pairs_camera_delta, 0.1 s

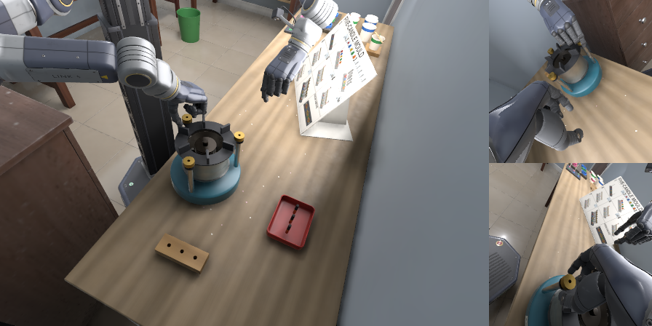R -152 -119 703, -10 63 77, 64 -56 53, 20, tips 15 23 124, 15 72 125, 7 43 74, -10 40 66, -21 39 59. L 79 -197 765, -10 63 77, 66 -54 52, 21, tips 15 -22 125, 15 -72 125, 7 -43 74, -10 -40 66, -21 -39 60. Base. Camera 649, 10 -63 -77

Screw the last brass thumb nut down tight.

R: position x=+1 y=+0 z=+0 rotation rx=+0.5 ry=-3.3 rz=-4.1 grip=+1 thumb thumb_x=+0 thumb_y=+0 thumb_z=+0 index index_x=+0 index_y=-1 index_z=+0 middle middle_x=+0 middle_y=+0 middle_z=+0 ring ring_x=+0 ring_y=+0 ring_z=+0 little little_x=+1 little_y=+0 little_z=+0 | L: position x=+0 y=+0 z=+0 thumb thumb_x=+0 thumb_y=+0 thumb_z=+0 index index_x=+0 index_y=+0 index_z=+0 middle middle_x=+0 middle_y=+0 middle_z=+0 ring ring_x=+0 ring_y=+0 ring_z=+0 little little_x=+0 little_y=+0 little_z=+0 | base forward=+0 left=+0 turn_left=+0.0
